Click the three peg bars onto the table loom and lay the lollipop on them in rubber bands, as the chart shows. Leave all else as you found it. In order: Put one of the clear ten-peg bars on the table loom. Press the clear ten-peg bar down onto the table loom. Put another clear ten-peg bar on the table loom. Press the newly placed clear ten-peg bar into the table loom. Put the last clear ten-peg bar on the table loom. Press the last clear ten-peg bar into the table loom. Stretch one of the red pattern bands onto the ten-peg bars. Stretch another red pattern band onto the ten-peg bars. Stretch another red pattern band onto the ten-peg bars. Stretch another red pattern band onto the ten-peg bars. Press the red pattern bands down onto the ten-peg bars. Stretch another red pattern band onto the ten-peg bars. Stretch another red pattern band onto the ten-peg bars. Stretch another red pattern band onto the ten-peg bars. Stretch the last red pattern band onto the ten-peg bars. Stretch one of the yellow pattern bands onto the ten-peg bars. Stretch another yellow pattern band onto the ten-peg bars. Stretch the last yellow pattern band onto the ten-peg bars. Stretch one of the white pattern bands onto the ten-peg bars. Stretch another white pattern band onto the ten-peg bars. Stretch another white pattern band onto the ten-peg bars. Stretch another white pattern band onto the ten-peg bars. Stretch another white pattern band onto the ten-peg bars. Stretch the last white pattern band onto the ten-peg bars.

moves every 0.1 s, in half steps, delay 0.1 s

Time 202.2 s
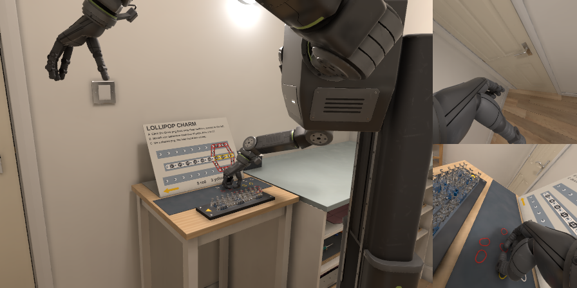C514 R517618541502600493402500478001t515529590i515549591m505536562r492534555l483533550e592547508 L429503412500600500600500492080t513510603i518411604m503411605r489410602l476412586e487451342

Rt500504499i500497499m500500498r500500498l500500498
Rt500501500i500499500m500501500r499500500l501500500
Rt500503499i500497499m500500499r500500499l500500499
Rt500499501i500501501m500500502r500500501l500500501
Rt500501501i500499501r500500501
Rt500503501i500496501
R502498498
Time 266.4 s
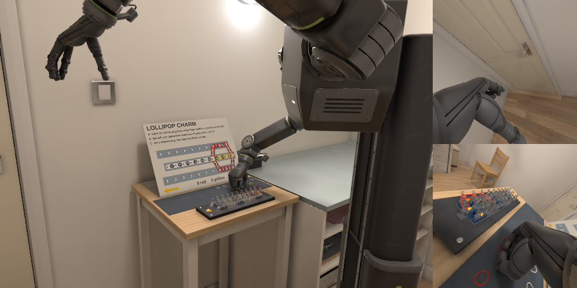C514 R525618537505600495428500430000t515530591i515549591m505536562r492534555l482533550e590532527 L429503412500600500600500492080t513510603i518411604m503411605r489410602l476412586e487451342

R500498502500536500500
R502500500500544500500
R502500502500548502500
R502498502500550502500
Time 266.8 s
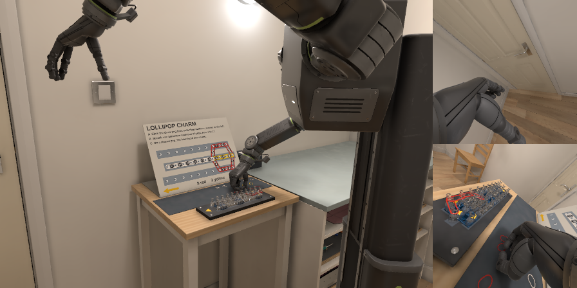C514 R525618537504600494415500448000t515530591i515549591m505536562r492534555l482533550e593531526 L429503412500600500600500492080t513510603i518411604m503411605r489410602l476412586e487451342

R502498502500550502500
R502498504502550500500
R502498502502550500500e524486492
R504498502500546500500
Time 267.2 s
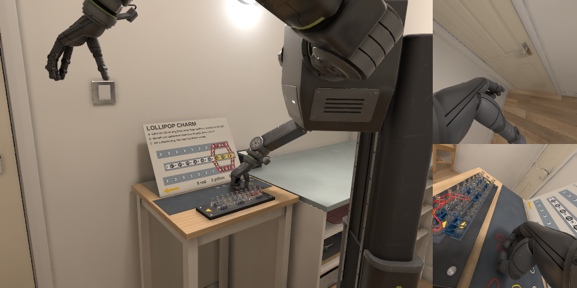C514 R525618538502600493403500475000t515530591i515549591m505536562r492534555l482533550e598530522 L429503412500600500600500492080t513510603i518411604m503411605r489410602l476412586e487451342

R506498502500542502500
R504498502500536502500
R504498500500528500500e508484506
R502492496500518500500
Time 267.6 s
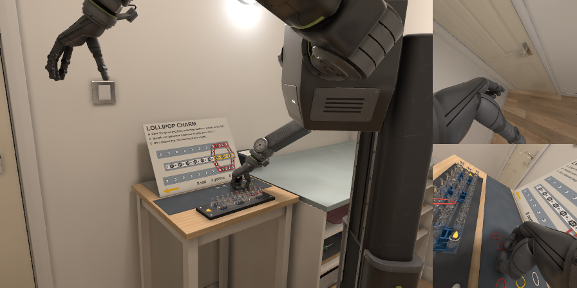C514 R525618539500600493400500498000t515530591i515549591m505536562r492534555l482533550e601528521 L429503412500600500600500492080t513510603i518411604m503411605r489410602l476412586e487451342

R500486494500510500500
R500482494
R500480496
R502484496
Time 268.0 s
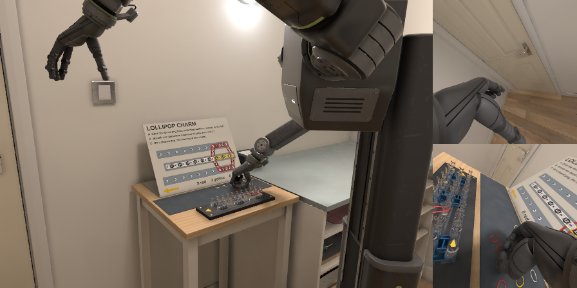C514 R525616538500600493400500505000t515530591i515549591m505536562r492534555l482533550e602525523 L429503412500600500600500492080t513510603i518411604m503411605r489410602l476412586e487451342

hold
hold
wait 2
R502498498502496500500t500497500i500503500
R500496500502492500500
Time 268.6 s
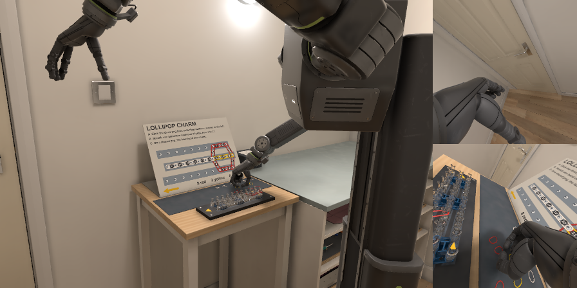C514 R525614538500600493400500505000t515530591i515549591m505536562r492534555l482533550e603524523 L429503412500600500600500492080t513510603i518411604m503411605r489410602l476412586e487451342

R500496500500480500500t500497500
R500496502500470500500
R500494502500462500500
R498494502500458502500
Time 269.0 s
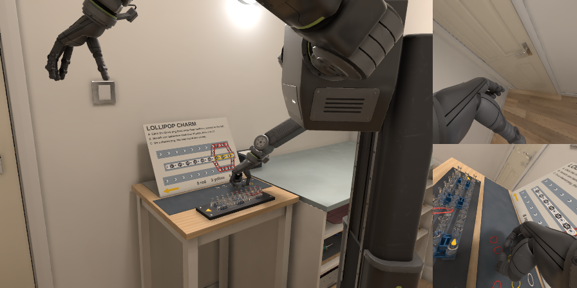C514 R525614538501600493400500495005t515527591i515552591m505536562r492534555l482533550e602524524 L429503412500600500600500492080t513510603i518411604m503411605r489410602l476412586e487451342

R498492502500454502500
R498492502500452502500
R498492502500452500500
R498492502500452500500
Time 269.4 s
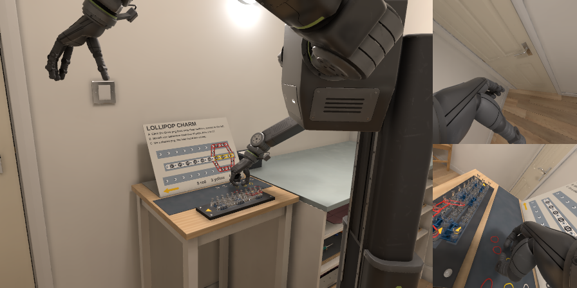C514 R525613539502600494405500470005t515527591i515552591m505536562r492534555l482533550e599526525 L429503412500600500600500492080t513510603i518411604m503411605r489410602l476412586e487451342

R498492502500454500500
R498492502500454500500
R498492502500454500500
R498492502500452498500e460494527
